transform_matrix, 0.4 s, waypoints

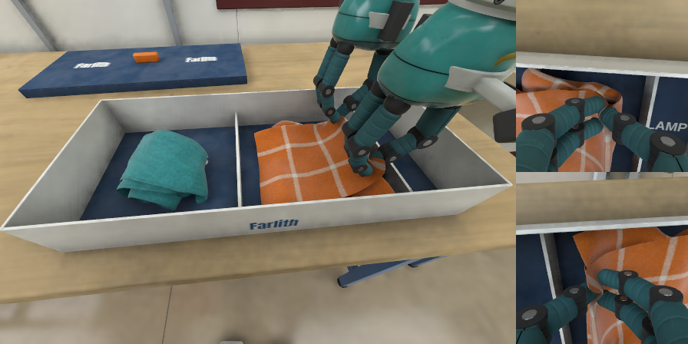R 350 -117 58, 3 7 -100, -18 98 7, 0, tips 0 -11 145, 12 4 145, -12 2 146. L 456 -100 59, -7 6 -100, 17 -98 -7, 0, tips 0 7 146, 12 -6 147, -12 -6 147. Base. Head 5 52. Camera 183 6 231, 62 5 -78, 8 -100 0
right matrix: -0.984 -0.177 0.033 0.350 -0.174 0.982 0.075 -0.117 -0.046 0.068 -0.997 0.058; gripper: 0.000; thumb: 0.000 -0.011 0.145; index: 0.012 0.004 0.145; middle: -0.012 0.002 0.146
left matrix: 0.982 0.173 -0.072 0.456 0.177 -0.982 0.058 -0.100 -0.061 -0.070 -0.996 0.059; gripper: 0.000; thumb: 0.000 0.007 0.146; index: 0.012 -0.006 0.147; middle: -0.012 -0.006 0.147
base: 0.000 0.000 0.000
head: 0.080 0.902

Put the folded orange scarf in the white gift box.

right matrix: -0.984 -0.176 0.035 0.353 -0.173 0.982 0.074 -0.130 -0.047 0.067 -0.997 0.051; thumb: 0.000 -0.002 0.141; index: 0.012 0.002 0.144; middle: -0.012 -0.005 0.143
left matrix: 0.983 0.173 -0.067 0.459 0.176 -0.983 0.056 -0.113 -0.056 -0.066 -0.996 0.050; thumb: 0.000 -0.003 0.142; index: 0.012 0.000 0.144; middle: -0.012 0.002 0.143
